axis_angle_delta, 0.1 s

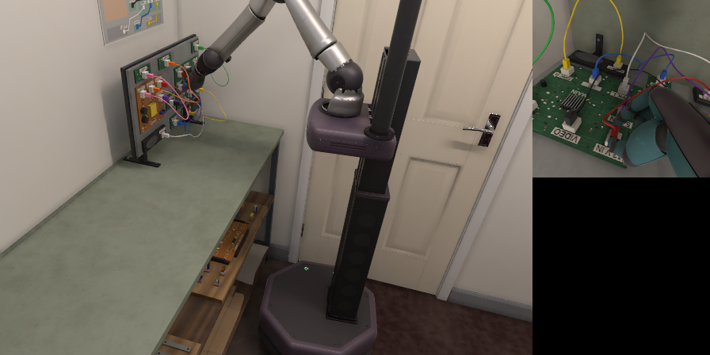R 689 -263 1135, 83 -55 -5, -6 0 -100, 5, tips 17 33 124, 21 59 126, 7 45 62, -10 43 55, -22 42 51. Base. Camera 120 1258 1667, 11 -84 -53, -98 -17 7

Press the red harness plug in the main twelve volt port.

position: 0.1 0.0 0.0; rotation: -0.52 -0.15 -0.84 0.2; gripper: 0.5; thumb: 0.0 -0.2 0.0; index: -0.3 0.2 0.0; middle: 0.0 0.0 0.0; ring: 0.0 0.0 0.0; little: 0.0 0.0 0.0
base: 0.0 0.0 0.0
